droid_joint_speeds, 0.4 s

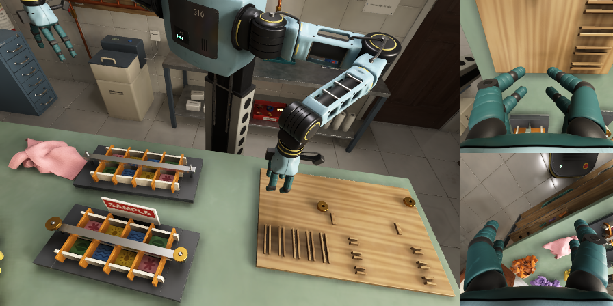R joints 123 84 -109 118 -80 101 125, 383 -360 1096, 0 0 -100, 0 100 0, 112, tips 19 -66 131, 19 66 131, -19 66 131, -19 -66 131. L joints 87 116 -99 131 -95 81 44, 271 442 958, 0 -1 -100, 87 50 -1, 32, tips 19 24 131, 19 -24 131, -19 -24 131, -19 24 131. Torso joints 741. Base. Camera 677 536 1500, -56 -35 -75, -60 80 7

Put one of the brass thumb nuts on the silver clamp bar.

[-0.01, 0.00, -0.01, 0.00, -0.01, -0.01, 0.00, 0.00, 0.000, 0.000, 0.000, 0.000, 0.000, 0.000, 0.000, 0.000, 0.000, 0.000, 0.000, 0.000, 0.02, 0.26, -0.23, -0.63, 0.04, -0.26, -0.89, 0.71, 0.000, 0.000, 0.000, 0.000, 0.000, 0.000, 0.000, 0.000, 0.000, 0.000, 0.000, 0.000, 0.005, 0.000, 0.000, 0.000]
